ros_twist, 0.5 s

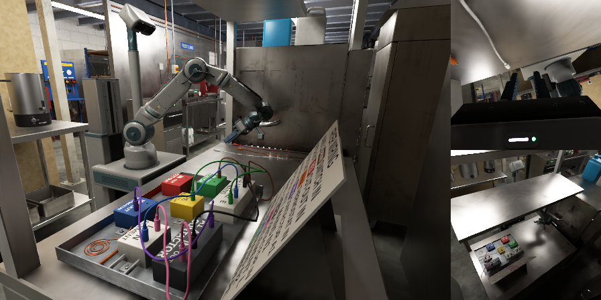R 411 213 76, -74 -16 -65, 1 -97 23, 28. Base. Camera 865 -839 356, -39 88 -28, 91 41 1

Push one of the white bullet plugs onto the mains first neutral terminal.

twist: {linear: {x: -0.072, y: 0.067, z: -0.052}, angular: {x: 0.39, y: 0.22, z: 0.14}}
gripper: {position: 0.028}
cmd_vel: {linear: {x: 0.000, y: 0.000}, angular: {z: 0.000}}
